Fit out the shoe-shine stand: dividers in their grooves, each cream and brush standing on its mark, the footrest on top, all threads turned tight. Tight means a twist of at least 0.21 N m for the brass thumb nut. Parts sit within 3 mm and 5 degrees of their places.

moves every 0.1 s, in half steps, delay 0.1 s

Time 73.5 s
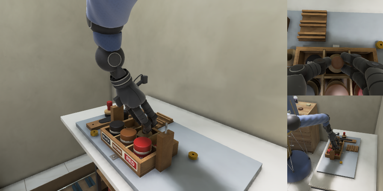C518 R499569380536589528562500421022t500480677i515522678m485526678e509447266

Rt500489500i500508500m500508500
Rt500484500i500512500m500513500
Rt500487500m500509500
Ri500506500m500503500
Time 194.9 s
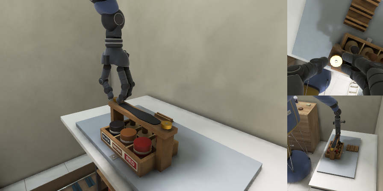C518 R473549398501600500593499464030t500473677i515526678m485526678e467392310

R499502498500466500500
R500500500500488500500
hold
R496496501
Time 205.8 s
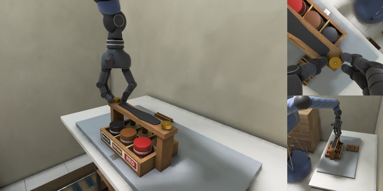C518 R473551397500600499402500520047t500463676i515532678m485533678e493422299

Rt500494500i500509500m500508500
Rt500502500m500502500
hold
R497496502t500503500
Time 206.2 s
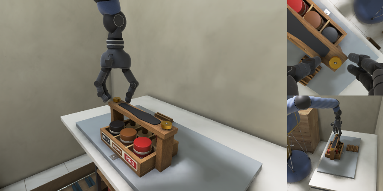C518 R473551397500600499402500520061t500457676i515540678m485541678e493422299

R497488502
R497478500
R495458496e492476489
R490442490
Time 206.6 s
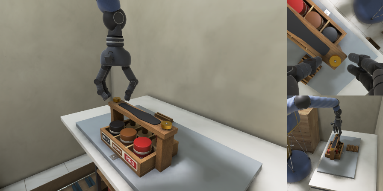C518 R473547397500600499402500520060t500458676i515540678m485541678e492420298

R477430475
R465432456
R461440454
R468452459e492472462
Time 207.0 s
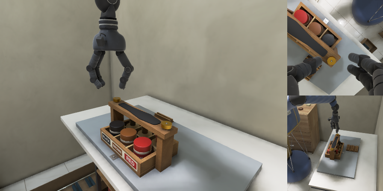C518 R468533390501600500402501520060t500458676i515540678m485541678e490412289

R475468473
R484478485
R492490493
hold
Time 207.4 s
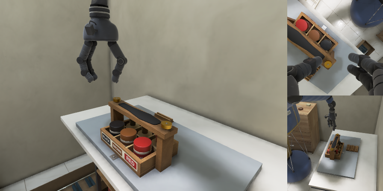C518 R464528386501600499402501520060t500458676i515540678m485541678e489408285

R497498500
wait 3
R496498501
hold
R496496501
hold
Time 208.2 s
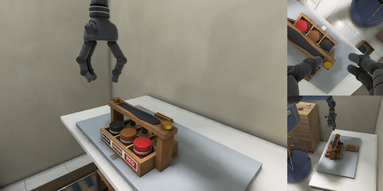C518 R464528386500600499402501520060t500458676i515540678m485541678e489408285

hold
hold
hold
hold
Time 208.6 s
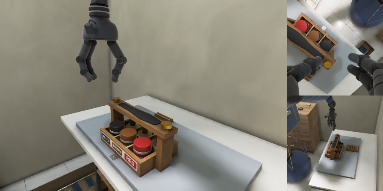C518 R464528386500600499402501520060t500458676i515540678m485541678e489408285

hold
hold
hold
hold
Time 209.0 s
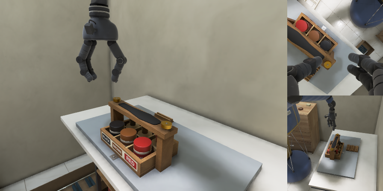C518 R464528386500600499402501520060t500458676i515540678m485541678e489408285

done
